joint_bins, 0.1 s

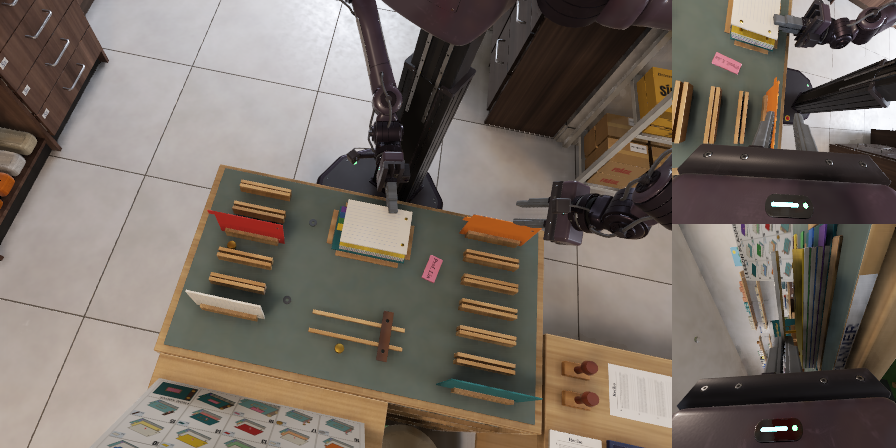R joints -17 3 -54 73 13 32 -95, 310 168 60, 75 66 0, 0 0 -100, 3. L joints 85 118 -113 116 -67 26 29, 196 389 178, 0 -58 -82, -82 -46 33, 26. Torso joints 905. Base. Camera 770 323 988, -34 -22 -91, -65 76 6

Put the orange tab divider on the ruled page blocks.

127 129 128 130 128 127 128 0 125 129 124 125 135 128 122 61 126 128 128 128
